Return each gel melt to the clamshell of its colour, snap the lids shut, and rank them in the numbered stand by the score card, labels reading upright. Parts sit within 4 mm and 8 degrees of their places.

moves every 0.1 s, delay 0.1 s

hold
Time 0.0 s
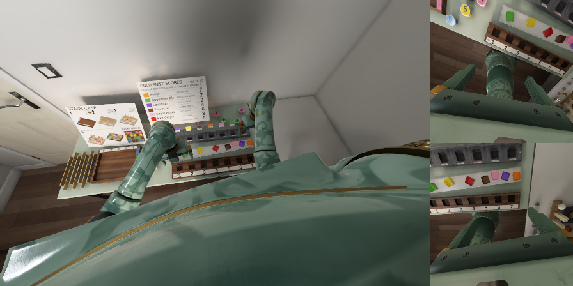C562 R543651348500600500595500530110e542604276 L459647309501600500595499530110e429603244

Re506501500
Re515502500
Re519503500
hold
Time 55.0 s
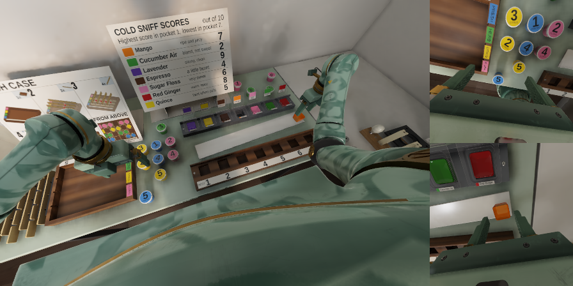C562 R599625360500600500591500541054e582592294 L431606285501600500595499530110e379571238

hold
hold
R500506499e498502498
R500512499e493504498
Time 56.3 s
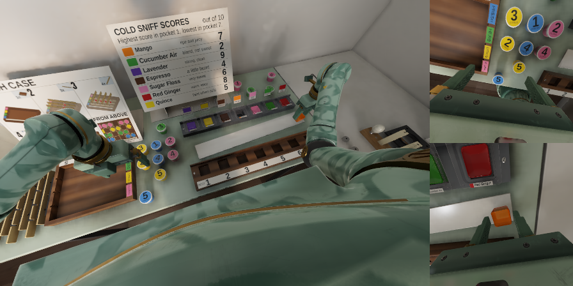C562 R599632360500600500591500541037e577594293 L431606285501600500595499530110e379571238

hold
R500498500
R500492500
R498484500
R488475500500501500500
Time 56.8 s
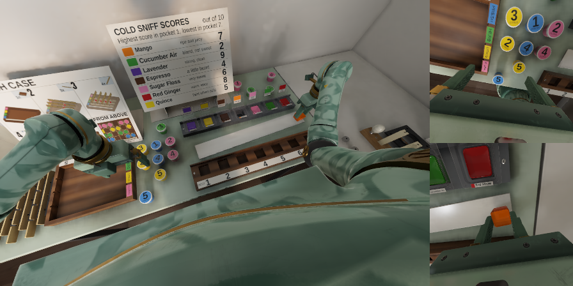C562 R598629360500600500591500541037e579593293 L431606285501600500595499530110e379571238

R475472500
R459481501500501501500
R448493502500502501500e493501502
R443499503500503501500e489502503
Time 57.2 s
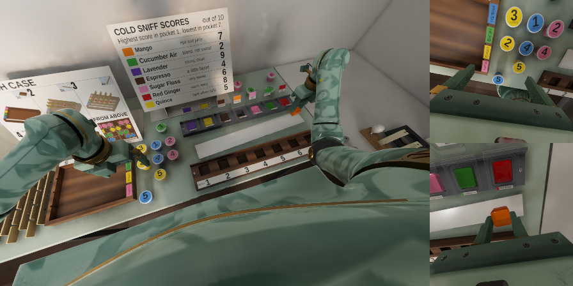C562 R586621360500600501592500539037e582592293 L431606285501600500595499530110e379571238

R442499503500503501500e487501506
R441500502500502501500e483500508
R441499502500502500500e479499509
R442499502500502501500e475499510
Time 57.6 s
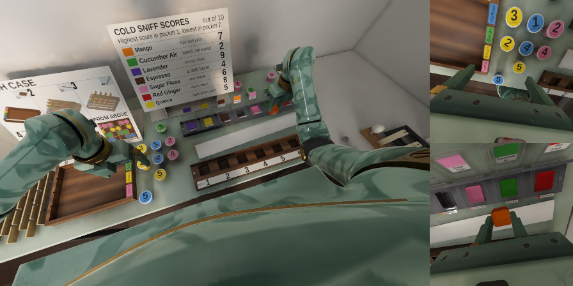C562 R561621361500600500593500536037e576593295 L431606285501600500595499530110e379571238

R442499503500503501500e470500510
R446500503e466500509
R451500502500502500500e465499506
R464499501e473499503
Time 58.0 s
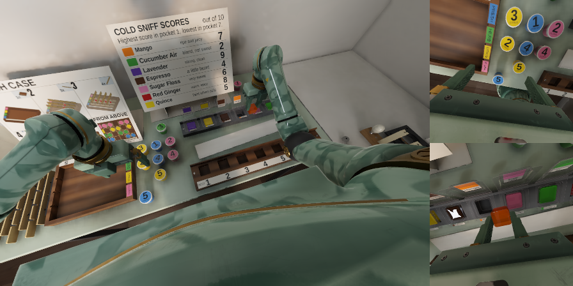C562 R537621362500600500594500533037e564592299 L431606285501600500595499530110e379571238

R478499500e483499501
R489499500e491500500
R495499500e495500500
R498500500e498500500
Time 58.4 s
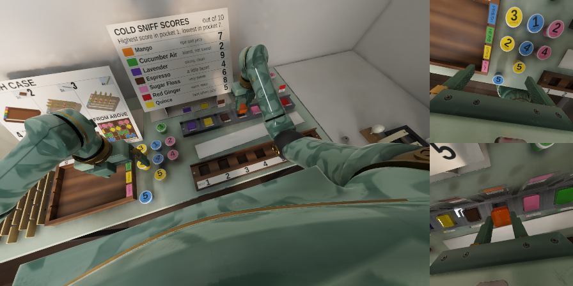C562 R529620362500600500595500532037e555592301 L431606285501600500595499530110e379571238

hold
hold
hold
R500507500
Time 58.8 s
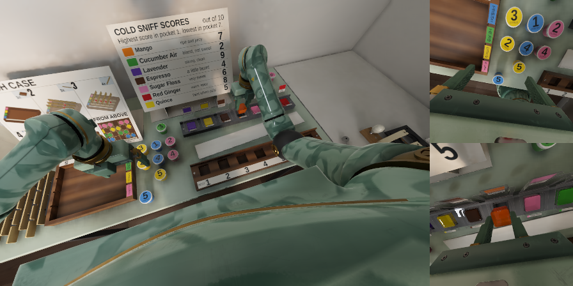C562 R528621362500600500595500532037e555592301 L431606285501600500595499530110e379571238

R500514500
R500516500
R500514500
R500510499
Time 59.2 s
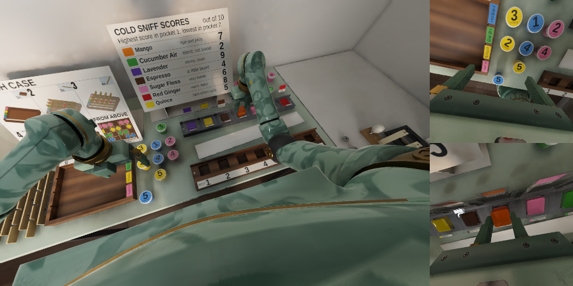C562 R528626363500600500595500532037e550593298 L431606285501600500595499530110e379571238

R500504499500500500510
R500500500500500500507
R500499500
hold
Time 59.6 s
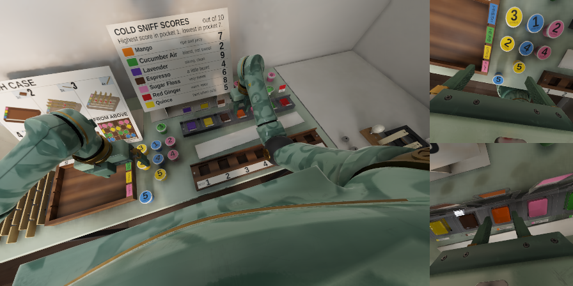C562 R528628363500600500595500532044e548594297 L431606285501600500595499530110e379571238

hold
hold
R503488501501500501500
R508476503504500502500e519497506
R520472509509500503500e522501501
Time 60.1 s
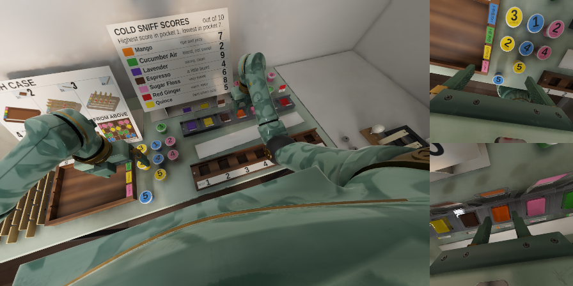C562 R529625363499600501595501532044e549594297 L431606285501600500595499530110e379571238

R532474513514500505500e516505494
R538474516517500506500e511507490
R539474518517500506525e506506491
R540479521517501505500e499504494
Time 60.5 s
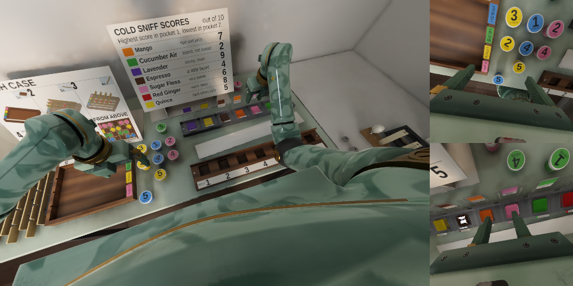C562 R542613369491597522595501532044e557595296 L431606285501600500595499530110e379571238

R541485524518501505500e495503495
R541492527518500505500
R540497529518500505500
R537500532518501505500e480493510
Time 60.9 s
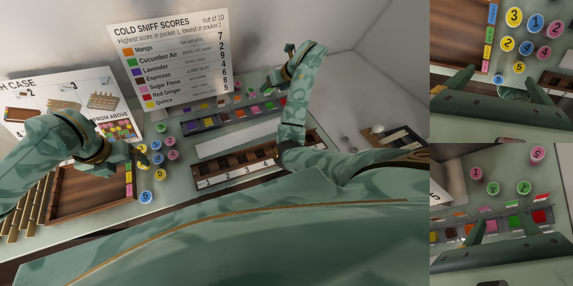C562 R560608380484587546595501532069e555596294 L431606285501600500595499530110e379571238

R532501534516501505500e479488516
R516503533510500503500
R502504529
R498509516
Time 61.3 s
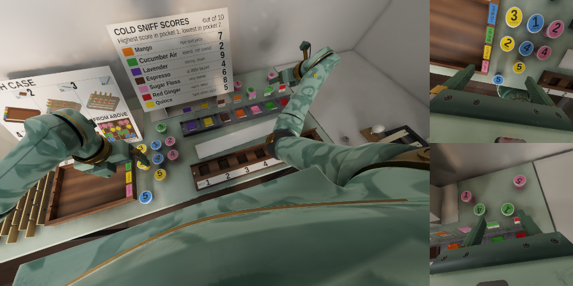C562 R570609394478577561595501532069e549592300 L431606285501600500595499530110e379571238

R499513501
R502509489
R505503482
R508505474
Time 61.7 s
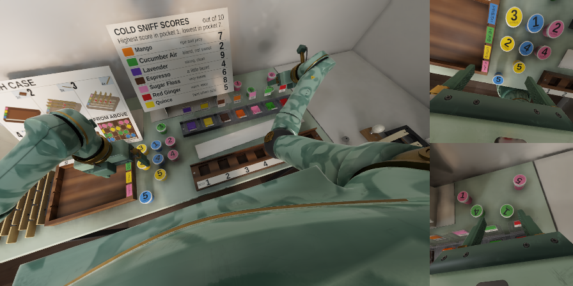C562 R571612394479576561595501532069e548591301 L431606285501600500595499530110e379571238

R510514469e503517475
R509522470e501517473
R507527475e498513476
R505526483500500500500e496508483
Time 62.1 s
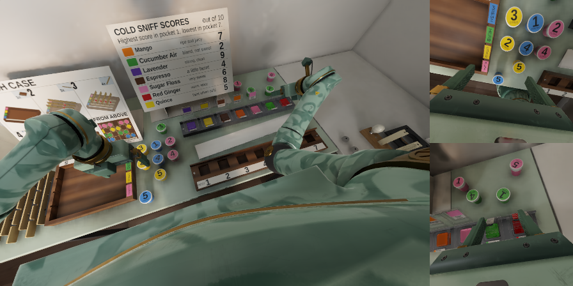C562 R575620380479576561595501532069e548598289 L431606285501600500595499530110e379571238

R502523491e495504490
R501515497e497502496
R499504499
R495495498
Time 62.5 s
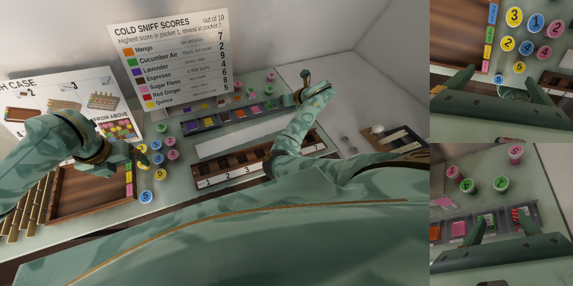C562 R576625379479576562595500531069e547599287 L431606285501600500595499530110e379571239

R488485496
R476473493
R465469489e484501491
R458471489e481500490
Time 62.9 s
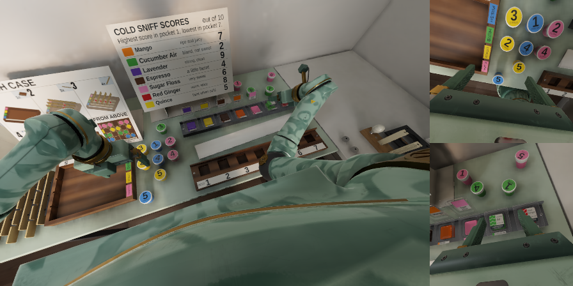C562 R569617376480576561595500531069e544600286 L431606285501600500595499530110e379571238

R456475493e478497492
R453483500e475495495
R450491506e483497495
R450497512e495500496
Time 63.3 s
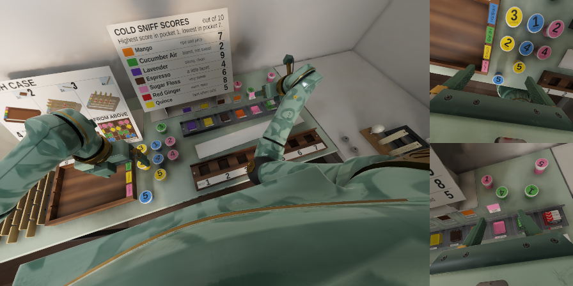C562 R549608374480576561595500531069e535599282 L431606285501600500595499530110e379571238

R455501516e497498502
R468502521500500500500e494494510
R481503523e494492514
R492508514
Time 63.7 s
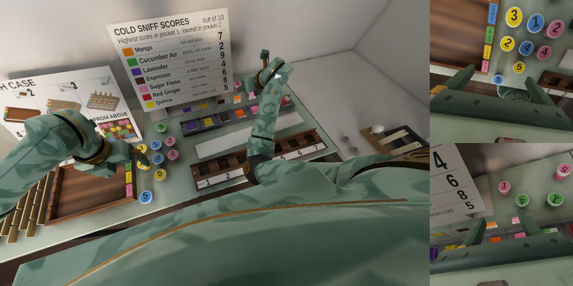C562 R532609383480577561595500531069e531596285 L431606285501600500595499530110e379571238

R500513501
R505509489e508508488
R507503481e516512483
R509506474e518515477
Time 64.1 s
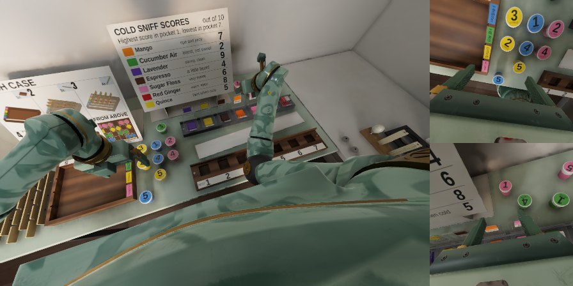C562 R533612381480576562595500531069e532598283 L431606285501600500595499530110e379571238

R511514469e522517470
R511521470e527516467
R509525474e527513468
R506526483e516508476
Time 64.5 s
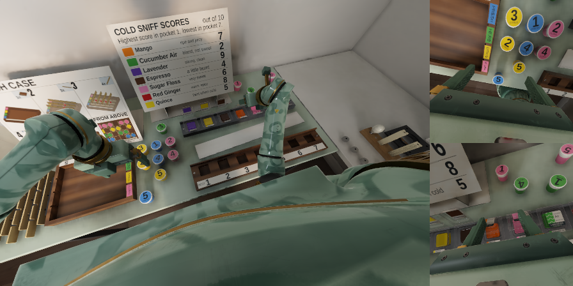C562 R537618369480576561595500531069e541604271 L431606285501600500595499530110e379571238

R503524491e510504484
R501514497e506502492
hold
R500500499
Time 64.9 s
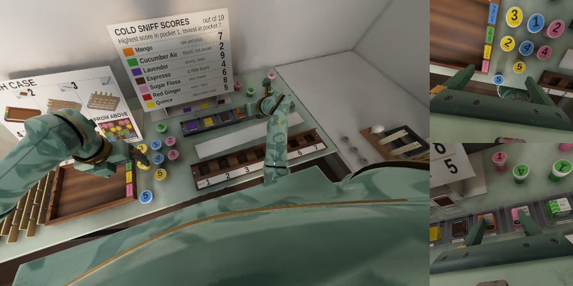C562 R538625366479575562595500531069e547606264 L431606285501600500595499530110e379571239

R497492498
R483480496
R470471495e492497507
R462470493e493497509
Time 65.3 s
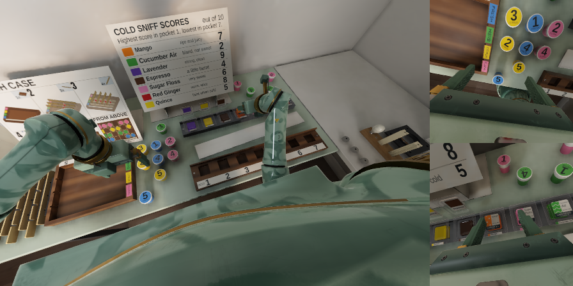C562 R531617364479576561595501531069e545606265 L431606285501600500595499530110e379571238

R463473493e491497509
R471479495e496498509
R481487497e499498507
R492494498
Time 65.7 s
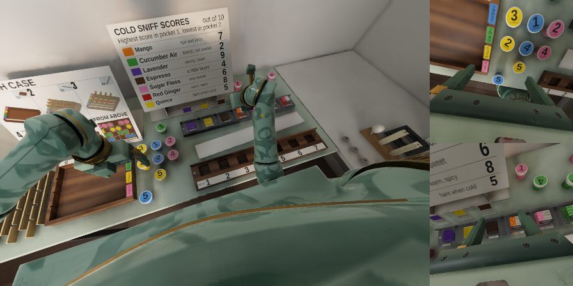C562 R519609362480576561595500531069e543605268 L431606285501600500595499530110e379571238

hold
R500499500
hold
R498500500
R491500501
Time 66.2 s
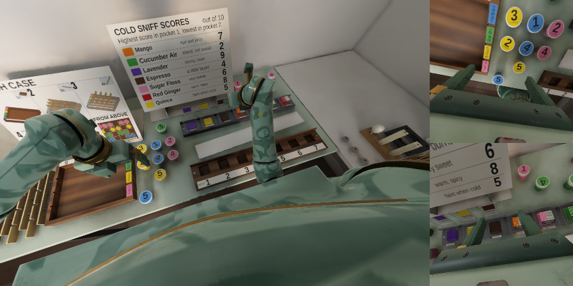C562 R518608362479576561595501531069e542605269 L431606285501600500595499530110e379571238

R481499502e495498505
R469499503e493496508
R461500505e490495511
R458500510e487493516
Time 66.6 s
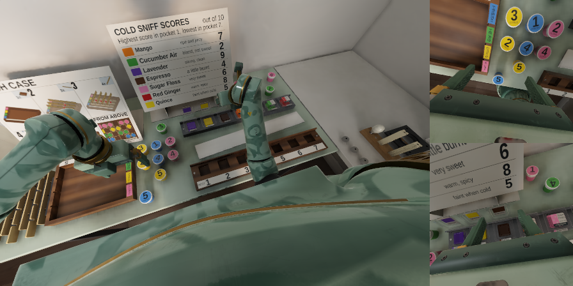C562 R508608363479576561595501531069e540604271 L431606285501600500595499530110e379571238

R463500515e484491518
R475501518e485490516
R487502518e490492513
R496508510e497497504
